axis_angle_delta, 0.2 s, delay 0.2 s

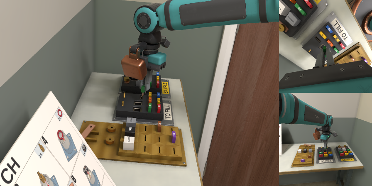R 424 -401 95, 0 0 -100, -69 72 0, 8. Camera 710 424 521, -27 -84 -46, -96 27 7

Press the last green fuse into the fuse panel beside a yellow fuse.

position: -0.4 -3.9 -1.3; rotation: -0.01 0.01 1.00 27.6; gripper: 0.0
